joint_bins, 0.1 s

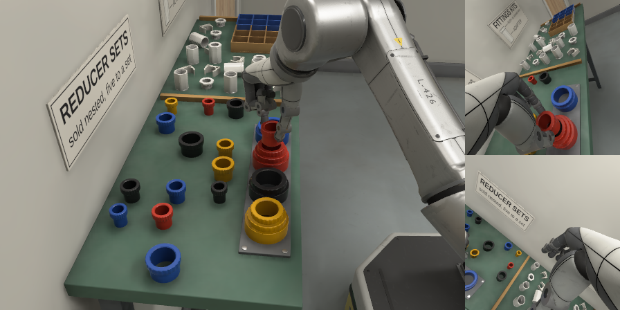R joints 106 51 -60 100 -99 97 -109, 557 -45 314, 0 0 -100, 100 0 0, 104, tips 9 -10 133, 25 112 135, 7 113 135, -11 113 131. L joints 46 51 -27 124 78 -83 5, 579 161 86, 0 0 -100, -48 88 0, 19, tips 15 -27 134, 16 -75 135, 7 -49 68, -11 -47 60. Torso joints 651. Camera 631 741 469, 2 -79 -61, -100 -2 0

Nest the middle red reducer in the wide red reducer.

128 128 128 128 128 128 128 255 128 128 128 128 128 128 128 128 128 128 128 128 128 128 128 124 135 128 114 9 128 128 128 128 128 128 128 128 128 128 128 128 128
